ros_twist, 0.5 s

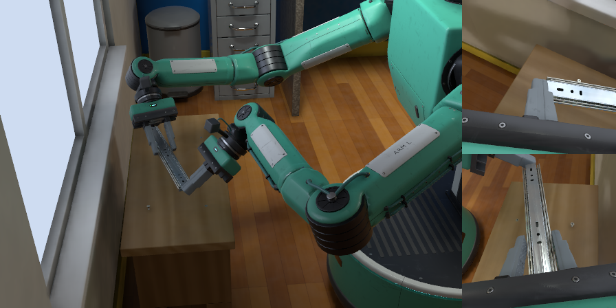R 724 -38 517, -24 75 -62, 95 31 1, 35. L 667 129 510, 75 24 -62, 31 -95 0, 0. Camera 641 1215 1300, -5 -84 -54, -100 8 -2

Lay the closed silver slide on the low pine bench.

right_twist: {linear: {x: -0.001, y: 0.001, z: -0.048}, angular: {x: 0.00, y: 0.00, z: 0.00}}
right_gripper: {position: 0.025}
left_twist: {linear: {x: -0.070, y: 0.096, z: 0.015}, angular: {x: 0.00, y: 0.00, z: 0.00}}
left_gripper: {position: 0.000}
